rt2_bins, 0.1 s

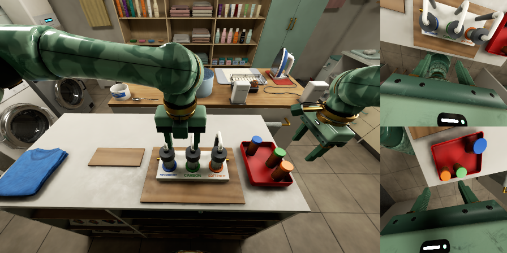R 394 -353 231, 0 0 -100, 100 -1 0, 68. L 368 22 275, 1 0 -100, -1 -100 0, 61. Base. Head 0 45. Camera 124 0 590, 71 1 -71, 1 -100 0

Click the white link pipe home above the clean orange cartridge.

1 128 128 128 128 128 128 98 128 128 128 128 128 128 114 128 128 128 128 128
